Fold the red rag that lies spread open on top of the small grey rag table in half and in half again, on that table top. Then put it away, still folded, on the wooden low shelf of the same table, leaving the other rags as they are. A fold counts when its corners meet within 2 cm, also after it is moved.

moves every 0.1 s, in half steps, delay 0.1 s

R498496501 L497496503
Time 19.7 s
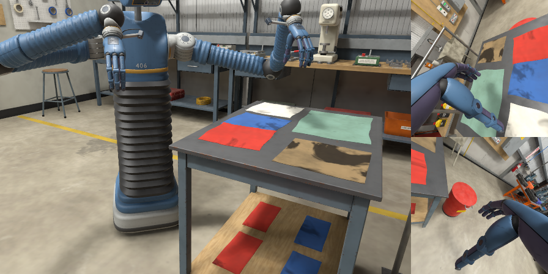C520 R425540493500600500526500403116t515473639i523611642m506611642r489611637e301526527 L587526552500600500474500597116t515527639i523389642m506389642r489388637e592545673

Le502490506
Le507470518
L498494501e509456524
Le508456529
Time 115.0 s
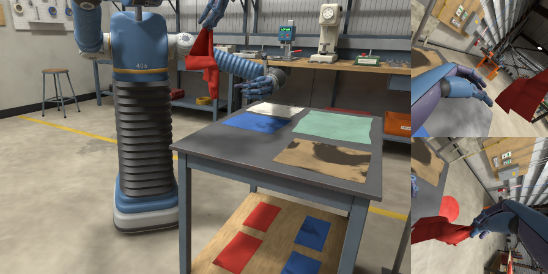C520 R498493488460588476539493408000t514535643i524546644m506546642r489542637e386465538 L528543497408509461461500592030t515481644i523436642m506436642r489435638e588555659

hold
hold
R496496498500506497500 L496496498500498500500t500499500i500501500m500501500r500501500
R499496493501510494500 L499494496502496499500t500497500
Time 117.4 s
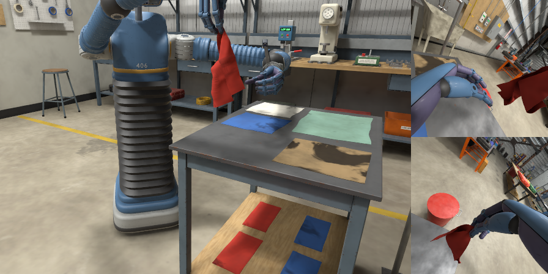C520 R506496466508600494434501424000t514535643i524546644m506546643r489542637e410472546 L537537484422522441438489578027t515480644i523437642m506437642r489436637e592530653

R500500490494522489500 L501490494504494499500e498496488
R499500496496514493500 L500492497
R497496500497506497500 L500496500502498499500
R496494501499502498500
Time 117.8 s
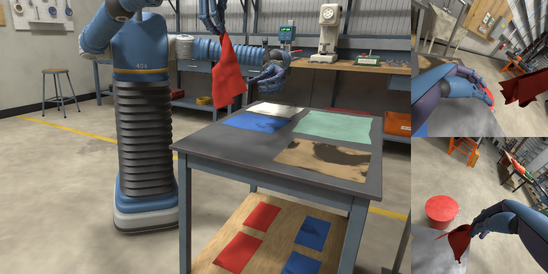C520 R507496463514598489425503434000t514535643i524546644m506546643r489542637e414474548 L538536483424524439435488575027t515480644i523437642m506437642r489436637e591529652

R495496504
hold
L496496501
hold
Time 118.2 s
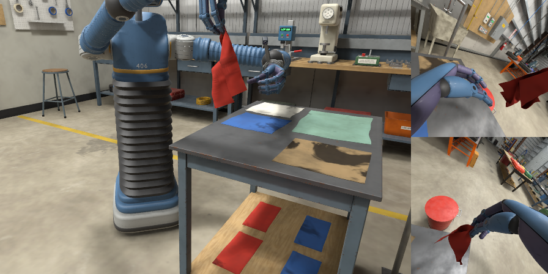C520 R507496463514598489424503435000t514535643i524546644m506546643r489542637e414474548 L538536483425524439435488575027t515480644i523437642m506437642r489436637e591529652

R495498504
R494498505
hold
hold
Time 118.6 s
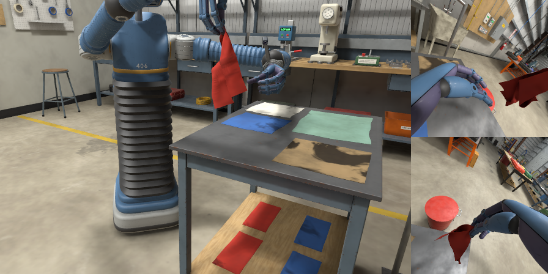C520 R507496463514598489425503434000t514535643i524546644m506546643r489542637e413474548 L538536483425524439435488575027t515480644i523437642m506437642r489436637e591529652

hold
hold
hold
hold
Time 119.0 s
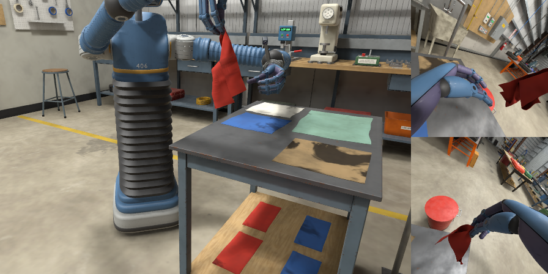C520 R507496463514598489425503434000t514535643i524546644m506546643r489542637e414474548 L538536483425524439435488575027t515480644i523437642m506437642r489436637e591529652

hold
hold
hold
hold
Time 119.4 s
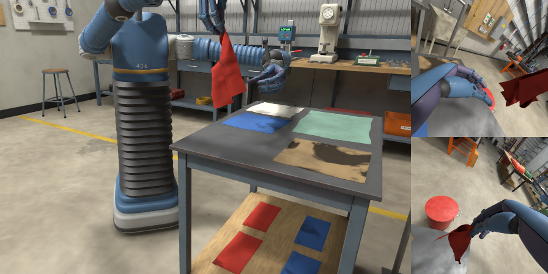C520 R507496463514598489425503434000t514535643i524546644m506546643r489542637e413474548 L538536483425524439435488575027t515480644i523437642m506437642r489436637e591529652

hold
hold
hold
hold
